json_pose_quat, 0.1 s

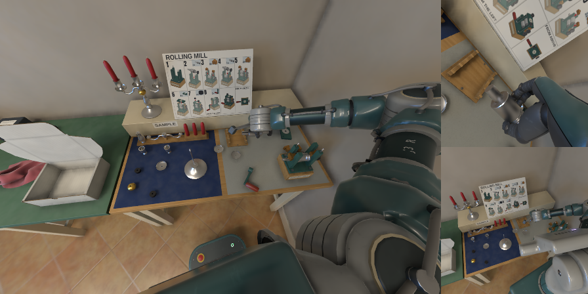R 503 -332 138, -6 -33 -94, 98 -20 1, 31, tips 16 24 124, 24 69 125, 6 70 125, -10 41 58, -21 41 53. Camera 123 -28 665, 55 -18 -82, -31 -95 0
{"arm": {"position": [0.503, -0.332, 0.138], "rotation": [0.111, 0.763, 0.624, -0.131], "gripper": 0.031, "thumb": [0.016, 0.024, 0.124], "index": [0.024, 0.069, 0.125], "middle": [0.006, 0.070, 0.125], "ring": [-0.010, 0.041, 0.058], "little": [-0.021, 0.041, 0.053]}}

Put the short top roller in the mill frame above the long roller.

{"arm": {"position": [0.466, -0.364, 0.174], "rotation": [0.111, 0.763, 0.623, -0.132], "gripper": 0.016, "thumb": [0.018, 0.055, 0.113], "index": [0.022, 0.054, 0.120], "middle": [0.005, 0.053, 0.119], "ring": [-0.010, 0.041, 0.057], "little": [-0.021, 0.042, 0.051]}}
